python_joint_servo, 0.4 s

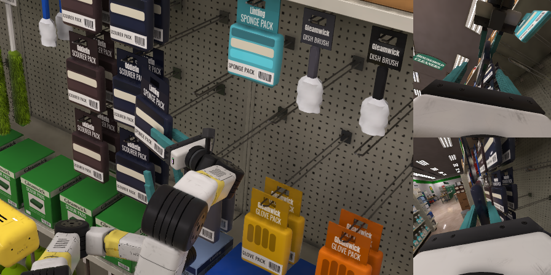R joints -3 6 18 114 96 61 59, 493 198 1366, 13 99 3, 99 -13 0, 29. L joints 54 102 82 127 80 97 24, 484 186 1256, 4 32 95, 99 -13 0, 80. Camera -566 -950 2274, 63 59 -51, 70 -72 3
right.servo_j([-0.047, 0.105, 0.320, 1.991, 1.682, 1.060, 1.021])
right.gripper.move(0.029)
left.servo_j([0.935, 1.788, 1.432, 2.208, 1.395, 1.699, 0.418])
left.gripper.move(0.080)

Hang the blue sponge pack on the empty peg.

right.servo_j([-0.052, 0.091, 0.325, 2.001, 1.698, 1.055, 1.018])
right.gripper.move(0.025)
left.servo_j([0.937, 1.780, 1.444, 2.215, 1.410, 1.693, 0.415])
